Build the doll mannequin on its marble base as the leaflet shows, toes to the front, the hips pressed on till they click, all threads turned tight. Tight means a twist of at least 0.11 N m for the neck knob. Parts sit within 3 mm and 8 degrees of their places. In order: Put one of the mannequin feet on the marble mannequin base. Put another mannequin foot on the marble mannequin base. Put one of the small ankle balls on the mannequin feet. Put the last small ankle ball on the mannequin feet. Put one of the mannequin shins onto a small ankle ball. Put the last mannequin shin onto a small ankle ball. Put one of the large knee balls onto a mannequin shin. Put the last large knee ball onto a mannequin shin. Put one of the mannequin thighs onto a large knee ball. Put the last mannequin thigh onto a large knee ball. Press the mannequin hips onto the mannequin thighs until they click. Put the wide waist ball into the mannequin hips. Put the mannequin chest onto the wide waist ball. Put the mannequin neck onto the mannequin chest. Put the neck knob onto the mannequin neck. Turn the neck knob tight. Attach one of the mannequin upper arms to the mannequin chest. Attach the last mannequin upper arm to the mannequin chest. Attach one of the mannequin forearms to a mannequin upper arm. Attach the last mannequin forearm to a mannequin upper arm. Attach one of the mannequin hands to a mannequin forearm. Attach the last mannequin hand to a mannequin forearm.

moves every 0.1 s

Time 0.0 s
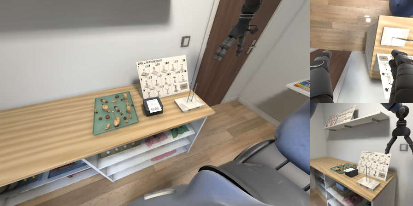C543 R619561426499600499407499463152t500408677i515590678m485590678e634460316 E479543

R499498498
R499499498
hold
Re503500505
Re505498505
Re505497506
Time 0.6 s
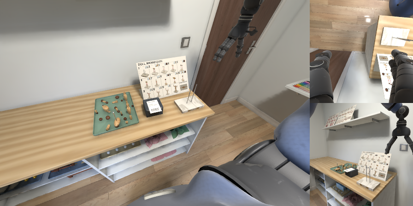C543 R619563426499600499407499463152t500408677i515590678m485590678e635462316 E479543

Re505497506
R500499499e506496506
Re507495507
Re508494507
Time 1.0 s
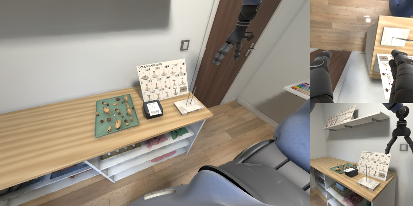C543 R619569426500600499407499463152t500408677i515590678m485590678e638465317 E479543

Re508493507
Re508493507
Re508493507
Re508493507
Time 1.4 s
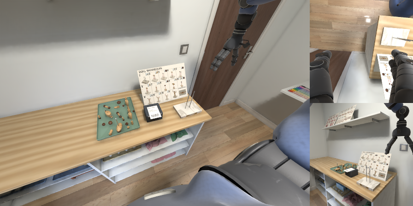C543 R619578426500600499407499463152t500408677i515590678m485590678e641469319 E479543

Re507493507
Re507493507
Re507493508
Re506492508
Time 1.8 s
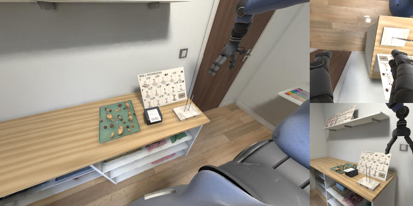C543 R619587426500600499407499463152t500408677i515590678m485590678e643474321 E479543

Re506493508
Re506494507
Re504495506
Re503496506
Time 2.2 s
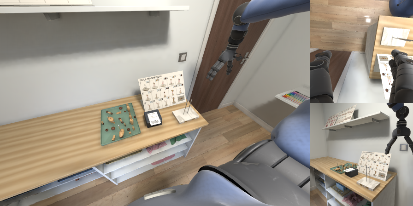C543 R618596426500600499407499463152t500408677i515590678m485590678e645478323 E479543

Re503497506
R499497499e503498505
Re502499505
R499497498
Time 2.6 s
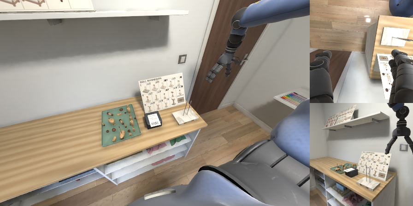C543 R618600426499600499407499463152t500408677i515590678m485590678e646480324 E479543

hold
hold
hold
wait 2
R501498498
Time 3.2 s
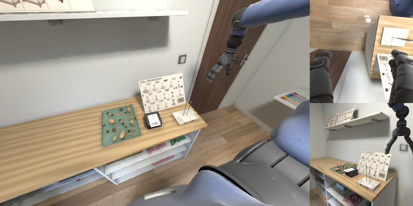C543 R618600426499600499407499463152t500408677i515590678m485590678e647480323 E479543

R503498497 B500501502
R506498497500501500500 B499502504
R508498496 B499502505
R511498494500501500500 B499502507
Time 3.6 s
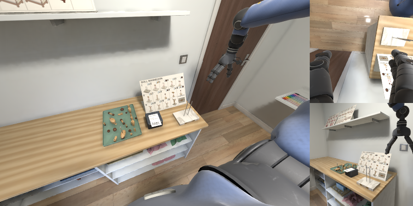C543 R621600425499600499407499464152t500408677i515590678m485590678e648480322 E479543

R514498494500502500500 B498503509
R517498494500503500500 B498504510
R519498492 B498505511
R522498491501502499500 B497505513
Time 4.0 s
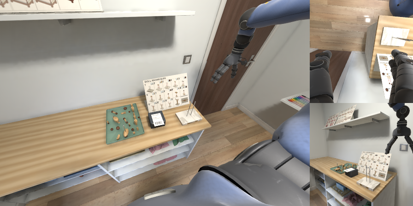C543 R629601423499600499406499467152t500408677i515590678m485590678e651482318 E479543

R524497490500503499500 B497505514
R526497489500504500500 B497506516
R528499489500504500500 B496507517
R529499487500503499500 B496507518
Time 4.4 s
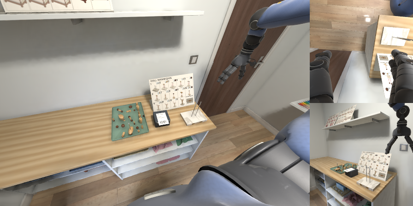C543 R641601419499600500404499472152t500408677i515590678m485590678e656484312 E479543

R531497486500503499500 B496508519
R533497485500504499500 B496508520
R534498483500505499500 B496508521
R535499482500505500500 B496508522
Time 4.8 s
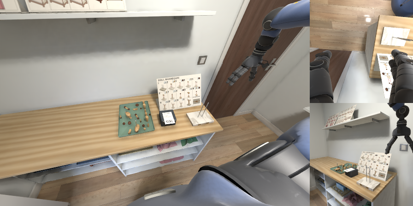C543 R655600413499600500403499477152t500408677i515590678m485590678e661485305 E479543

R536498482500504500500 B495509522
R537498481499504499500 B495509523
R536498478499505499500 B495509524
R536498479500505499500 B495509523
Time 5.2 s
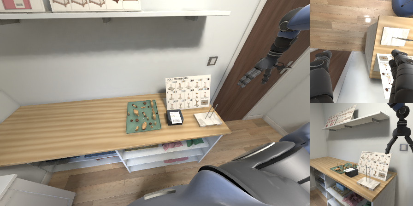C543 R672601405499600500401499484152t500408677i515590678m485590678e664486297 E479543

R537498478500505499500 B495509524
R537498477500505499500 B495510524
R536498476500504499500 B495510524
R535497475500504499500 B495509524
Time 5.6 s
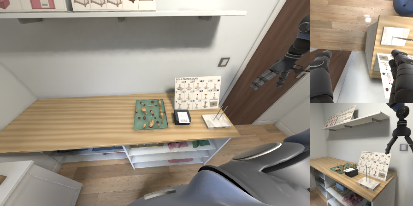C543 R688600396499600500400499491152t500408677i515590678m485590678e667486289 E479543

R534498475500505500500 B495509524
R533499476500505500500 B496509523
R532498476499504499500 B496509522
R531498476499504499500 B495509522
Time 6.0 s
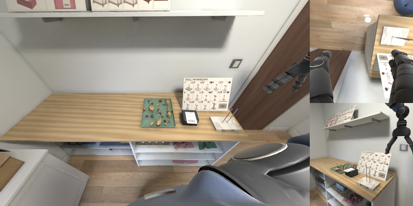C543 R704601386499600500400499498152t500408677i515590678m485590678e668486283 E479543

R529498475500504499500 B495508521
R528498475500504499500 B496508521
R527498476500504500500 B496508520
R524498478500504500500 B496507518
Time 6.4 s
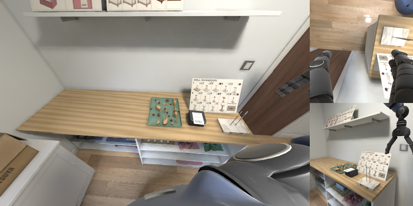C543 R717600376499600500400499504152t500408677i515590678m485590678e670485277 E479543

R523498478500504499500 B497507517
R521498479500503499500 B497506516
R518498481500503500500 B497506515
R517498483500503500500 B497506514
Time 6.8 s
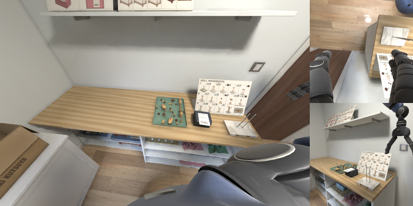C543 R727600368499600500400499510152t500408677i515590678m485590678e670485273 E479543

R515498484500502499500 B497505512
R513498486500502499500 B498504511
R511499487 B498503510
R508499490500501500500 B498503508
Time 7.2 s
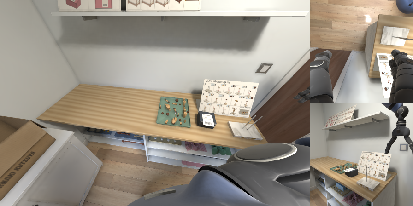C543 R733600362499600500401499513152t500408677i515590678m485590678e671485271 E479543

R506499492500502500500 B499502506
R504498494 B499502504
R502498496
R500498497 B500500501
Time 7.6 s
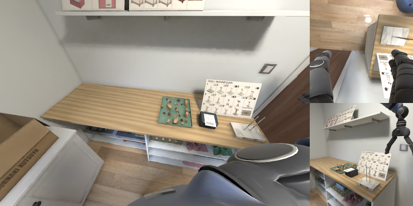C543 R735600359499600500401499514152t500408677i515590678m485590678e671485270 E479543

hold
hold
hold
hold
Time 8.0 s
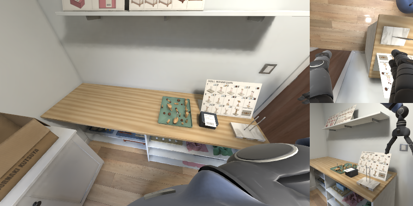C543 R735600359499600500401499514152t500408677i515590678m485590678e671485270 E479543

E498500
E481498
E451496
E419493
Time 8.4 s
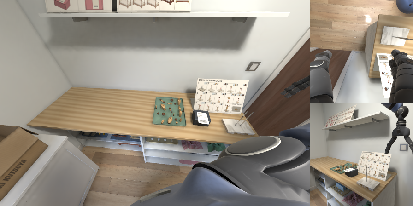C543 R718601386499600500400499502152t500408677i515590678m485590678e665486290 E472542

E397491
E394490
E411492
E444495
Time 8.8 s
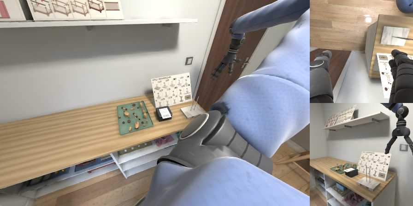C540 R633601463499600500408499461152t500408677i515590678m485590678e625486352 E447540

hold
hold
hold
hold
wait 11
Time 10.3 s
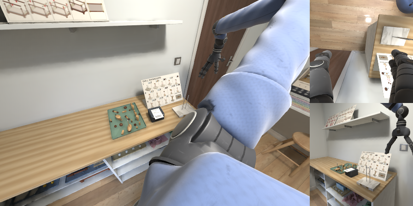C540 R619601470499600500411499455152t500408677i515590678m485590678e617486359 E444540

R500488498t500504500i500496500m500496500
R497478498t500512500i500488500m500488500
R484476495500498500500
R469482491500496500500t500510499i500490499m500490499
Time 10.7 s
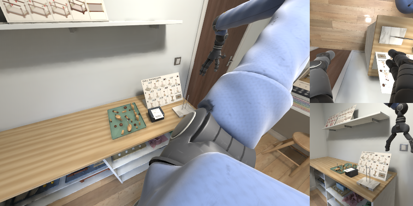C540 R616595469499600500411499454138t500419677i515579679m485579679e616483358 E444540

R455495487500494500500t500507499i500490499m500490499
R447507485500492500500t500507500i500489500m500489500
R444512485500490500500t500506500i500488500m500488500
R442513485500489501500t500507500i500487500m500488500
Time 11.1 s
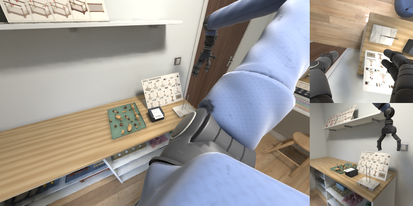C540 R595596464501600500417501444117t500427677i515567678m485567678e616480356 E444540

R442512484499488501500t500507500i500488500m500488500
R443512484499487501500t500508500i500488500m500488500
R443512484500486501500t500508500i500488500m500488500
R442513484500486501500t500509500i500488495m500488496
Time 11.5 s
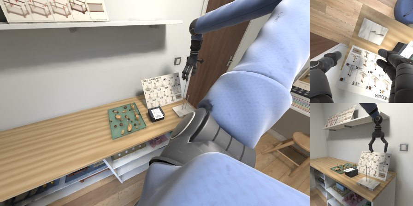C540 R569602457501600500430500429093t500437677i515552678m485552678e614482360 E444540

R443512484500486501500t500509500i500488490m500488490
R444512484500485501500t500510500i500486483m500487483
R443512484500484501500t500509500i500489487m500489486
R443512484499484501500t500512493i500490492m500489492
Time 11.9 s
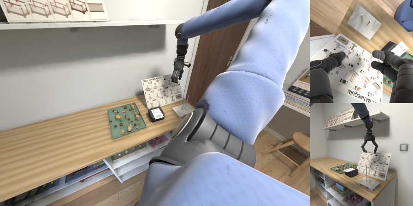C540 R544608450501600500448501414063t500448677i515534662m485535662e608485367 E444540

R443513484499484501500t500512488i500490498m500490498
R444513484500484501500t500512485i500494500m500495500
R444512484500484501500t500512488i500495500m500495500
R445511484500485501500t500509493i500497500m500496500
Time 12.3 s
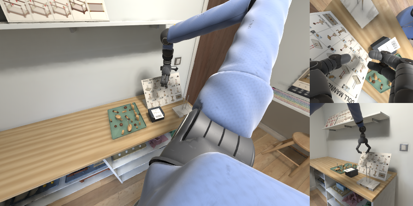C540 R519615444501600500471500404038t500465661i515525660m485526660e599490379 E444540

R449511485500486501500t500507498i500497500
R455509487500487501500t500505500e479519524
R458508488500488501500t500505500
R460508488500489501500t500504499i500499499m500499499
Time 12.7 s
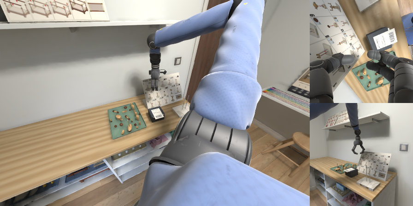C540 R498620438501600500491500400027t500473659i515523660m485523660e588495389 E444540

R460508488500490501500t500501500i500500499m500499500
R459508488500490501500t500501499i500498499m500498499
R458508488500489501500t500505498i500496499m500496499
R458508488501489501500t500502500i500501500m500501500
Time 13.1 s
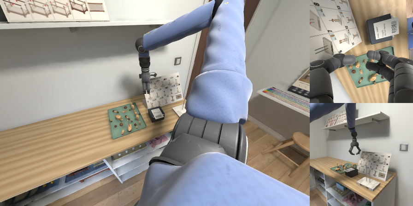C540 R480624433501600500507499400023t500476658i515521659m485521659e572493395 E444540

R456508487501490501500i500502501
R453509486500490501500
R449510486500489501500
R446511485500489502500
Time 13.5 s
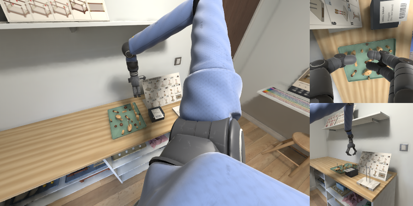C540 R459630428502600500524500403023t500476658i515522660m485523660e550489399 E444540

R445511485500490502500
R446510486500491501500
R453508487500493501500e455506505
R465506490500495502500e473511506
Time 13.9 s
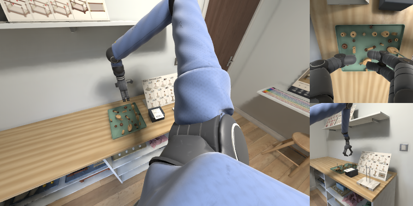C540 R436635422502600500537499407023t500476658i515522660m485523660e526488401 E444540

R481503494e486509504
R494499497e496506503
hold
hold
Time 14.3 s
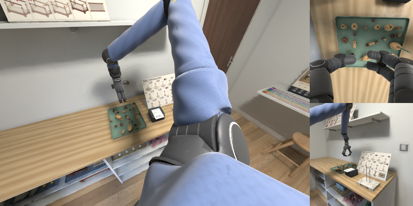C540 R431636420500600500539500408023t500476658i515522660m485523660e523490402 E444540

hold
hold
R500498499
R500497499
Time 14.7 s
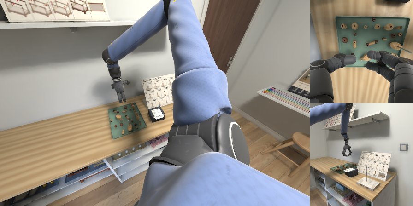C540 R431636420500600500539500408023t500476658i515522660m485523660e523490402 E444540

R501497498
hold
hold
hold
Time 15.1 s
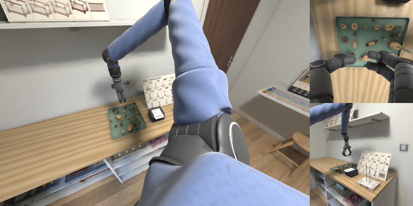C540 R431636420500600500539500408023t500476658i515522660m485523660e523490402 E444540

R499501501500505499500
R498505503500513498500
R497513503499524497500
R497519503498535496500
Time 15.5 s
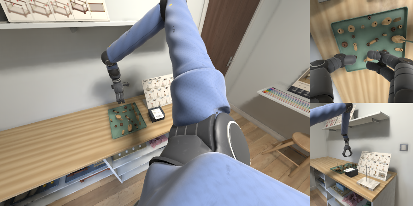C540 R430641422504600498511498401023t500476658i515522660m485523660e519493403 E444540

R498520504498540496500
R498518503497542496500
R499517502496543497500t500502500i500498500m500499500
R499516502496542498500t500501500
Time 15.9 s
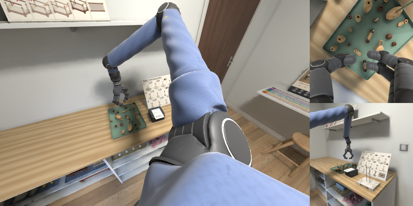C540 R430649424506599489448494415022t500477658i515522660m485522660e516503407 E444540

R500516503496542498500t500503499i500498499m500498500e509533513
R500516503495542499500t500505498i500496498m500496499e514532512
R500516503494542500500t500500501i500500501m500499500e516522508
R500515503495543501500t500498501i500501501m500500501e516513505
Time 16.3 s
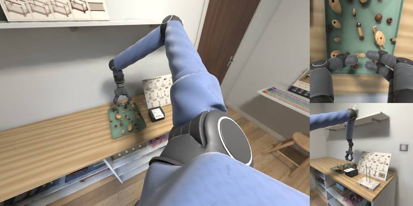C540 R429657425498598480407490464017t500480658i515520660m485520659e521514411 E444540

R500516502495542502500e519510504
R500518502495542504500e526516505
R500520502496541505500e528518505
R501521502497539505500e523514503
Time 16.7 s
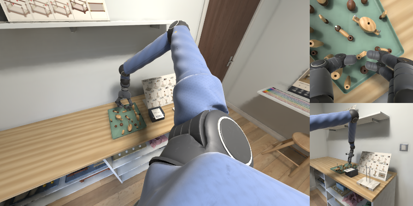C540 R428666427481596480405487527021t500478658i515521660m485521660e531519413 E444540

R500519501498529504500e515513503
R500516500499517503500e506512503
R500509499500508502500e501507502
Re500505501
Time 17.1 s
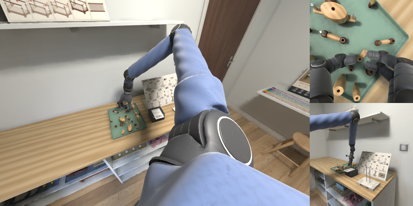C540 R428673427474595483414485549021t500478658i515521660m485521660e535522414 E444540

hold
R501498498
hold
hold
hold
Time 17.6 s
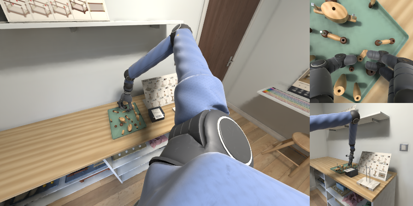C540 R428673427473595484414484549021t500478658i515521660m485521660e535523414 E444540

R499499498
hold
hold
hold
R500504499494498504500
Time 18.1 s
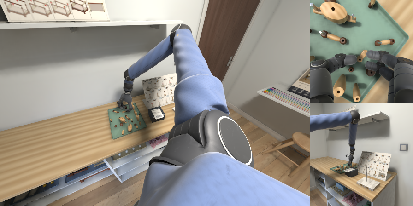C540 R428673427473595484414484549021t500478658i515521660m485521660e535523414 E444540

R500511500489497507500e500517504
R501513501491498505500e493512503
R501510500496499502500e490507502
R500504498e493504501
